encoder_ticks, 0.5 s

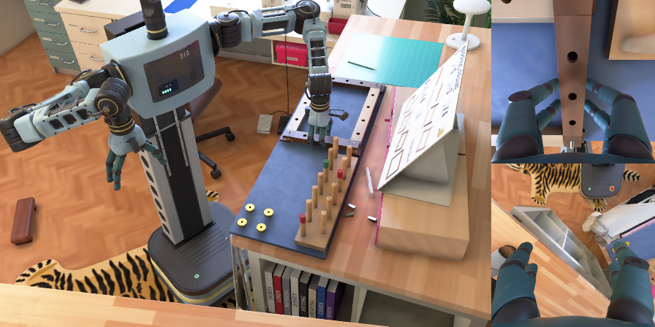R joints 116 69 -88 110 109 -111 -45, 401 -301 1218, 0 0 -100, 0 100 0, 112, tips 19 -66 131, 19 66 131, -19 66 131, -19 -66 131. L joints 85 73 -100 112 -98 77 -21, 424 325 958, 1 2 -100, 48 -88 -1, 30, tips 19 22 130, 19 -24 131, -19 -24 131, -19 23 131. Torso joints 768. Base. Camera 1314 -574 2049, -61 40 -69, 62 78 -9
3366,2831,1048,3305,3286,786,1540,112,19,-66,131,19,66,131,-19,66,131,-19,-66,131,3012,2878,912,3325,928,2923,1810,30,19,22,130,19,-24,131,-19,-24,131,-19,23,131,768,0,0,2048

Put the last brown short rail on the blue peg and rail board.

3366,2833,1048,3306,3286,786,1540,112,19,-66,131,19,66,131,-19,66,131,-19,-66,131,3010,2880,914,3325,941,2923,1805,15,19,7,125,19,2,121,-19,3,120,-19,-2,121,768,0,0,2048
